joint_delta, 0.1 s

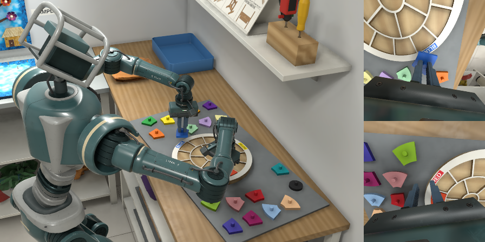R joints 66 61 -70 102 -99 94 -144, 440 -318 75, -6 0 -100, -5 100 0, 28. L joints 95 1 -107 63 -79 80 -63, 522 -19 87, -1 5 -100, -84 54 3, 11. Torso joints 364. Base. Camera -565 -1196 1179, 57 61 -55, 74 -67 1

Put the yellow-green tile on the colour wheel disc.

R470592501592528500463500 L487445512455494518335489 B500500500
